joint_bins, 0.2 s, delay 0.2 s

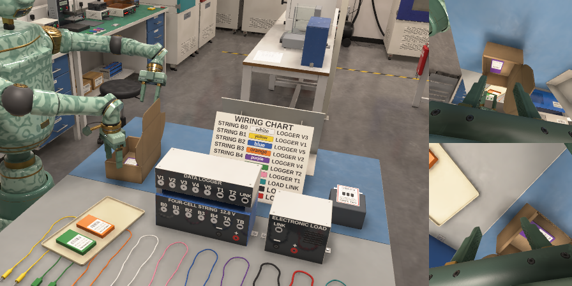R joints 97 31 -107 86 117 -87 29, 527 -169 120, 1 1 -100, -77 64 0, 72. L joints 81 49 -72 87 135 -89 -30, 529 195 216, 1 -58 -81, 100 0 0, 50. Torso joints 353. Base. Camera 1114 -1379 893, -16 87 -46, 98 21 5

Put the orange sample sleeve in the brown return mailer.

128 137 127 121 130 130 140 167 128 128 128 128 128 128 128 116 128 128 128 128
